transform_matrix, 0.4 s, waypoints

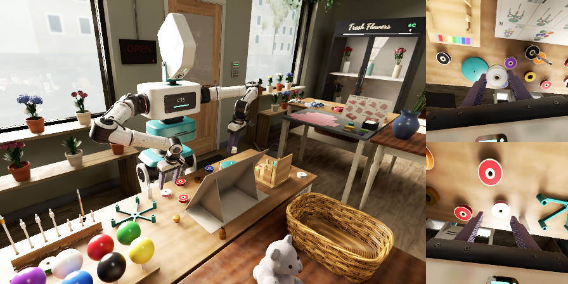R 271 -179 66, -32 1 -95, 2 -100 -1, 71. L 350 211 188, -15 -3 -99, 26 -97 -1, 55. Base. Camera 1174 -702 733, -68 63 -38, 67 74 3
right matrix: 0.949 0.024 -0.316 0.271 0.027 -1.000 0.006 -0.179 -0.315 -0.014 -0.949 0.066; gripper: 0.071
left matrix: 0.954 0.260 -0.147 0.350 0.259 -0.965 -0.029 0.211 -0.150 -0.011 -0.989 0.188; gripper: 0.055
base: 0.000 0.000 0.000

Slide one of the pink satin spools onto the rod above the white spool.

right matrix: 0.940 0.000 -0.341 0.265 0.000 -1.000 0.000 -0.190 -0.341 0.000 -0.940 0.062
left matrix: 0.988 -0.049 -0.145 0.378 -0.049 -0.999 0.006 0.119 -0.145 0.001 -0.989 0.201; gripper: 0.047
